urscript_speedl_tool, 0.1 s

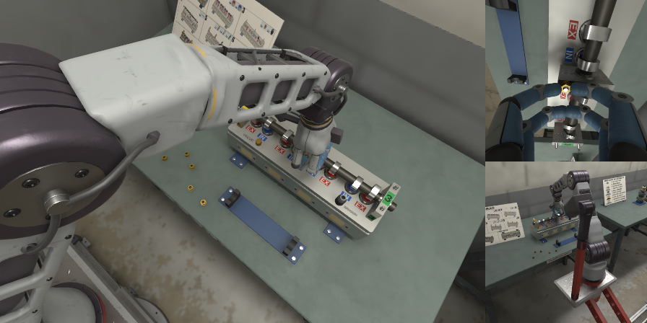R 158 582 278, 17 98 -10, 52 0 85, 11, tips 18 -13 131, 18 13 131, -18 5 129, -18 -6 129. Base. Camera 1639, -1 91 42, 100 1 0

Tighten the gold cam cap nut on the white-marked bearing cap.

speedl(in_tool([0.001, -0.043, 0.000, 0.43, 0.00, 2.18]), a=5)
rq_move(255)
set_thumb([0.000, 0.000, 0.000])
set_index([0.000, 0.000, 0.000])
set_middle([0.000, 0.000, 0.000])
set_ring([0.000, 0.005, -0.013])
set_base([0.000, 0.000, 0.00])
